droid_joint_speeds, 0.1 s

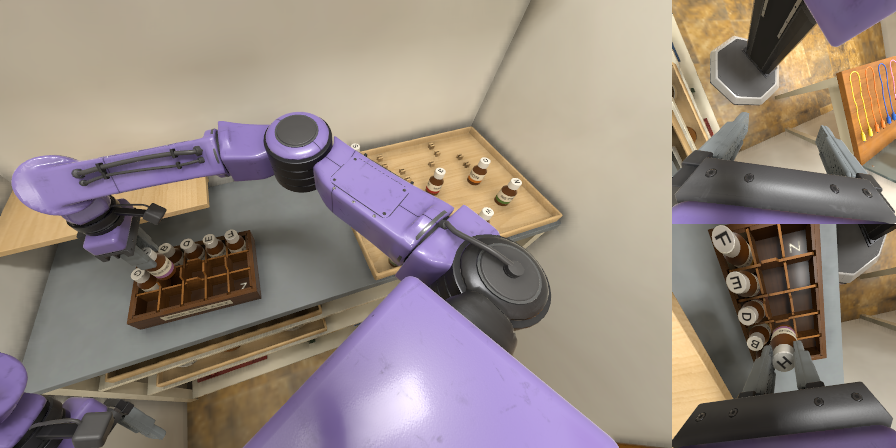R joints 96 2 84 62 -48 -106 32, 552 47 158, -1 0 -100, -88 48 0, 28. L joints 167 0 10 139 22 -68 66, 239 200 165, -50 1 -86, -54 77 32, 94. Torso joints 735. Base. Head -44 55. Camera 102 -49 640, 41 -40 -82, -69 -72 0

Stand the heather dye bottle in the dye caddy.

[0.00, 0.00, 0.00, 0.00, 0.00, 0.00, 0.00, 0.81, 0.00, 0.00, 0.00, 0.00, 0.00, 0.00, 0.00, 0.00, 0.000, 0.000, 0.000, 0.00, 0.00, 0.00]
